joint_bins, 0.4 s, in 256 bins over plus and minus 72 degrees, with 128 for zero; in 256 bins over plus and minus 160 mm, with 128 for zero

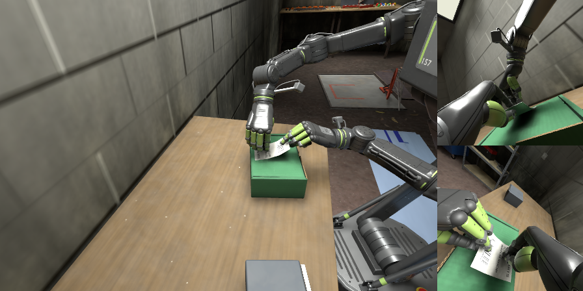R joints 73 17 -80 66 92 -55 -32, 564 19 905, 0 1 -100, 27 96 1, 0, tips 14 44 123, 23 48 125, 4 50 124, -12 51 122, -27 53 109. L joints 10 13 -53 105 106 55 -92, 499 19 915, 85 -7 -52, -53 -9 -84, 0, tips 15 -41 124, 17 -53 125, 6 -44 67, -10 -41 59, -21 -40 54. Torso joints 444. Base. Camera 691 654 1356, 2 -83 -56, -100 1 -6

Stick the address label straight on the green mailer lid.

125 127 128 126 127 130 126 0 125 109 138 130 140 134 127 133 131 128 128 128 128 128 128 128 128 128 128 128 128 128 1 128 128 128 128 128 128 128 128 128 128 128 128 128 128 128 128 128 128 128
